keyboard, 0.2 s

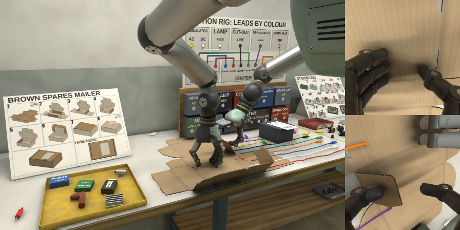R 207 357 929, -49 86 -14, -83 -51 -22, 46, tips 0 -33 129, 23 102 129, 0 31 130, -23 101 131. L 124 396 828, 0 100 1, -98 0 -22, 42, tips 0 31 144, 23 -29 146, 0 -28 146, -23 -27 146. Base. Camera 416, 0 25 97, 100 1 0

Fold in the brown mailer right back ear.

R> a22 f18 s9 x1 L> a1
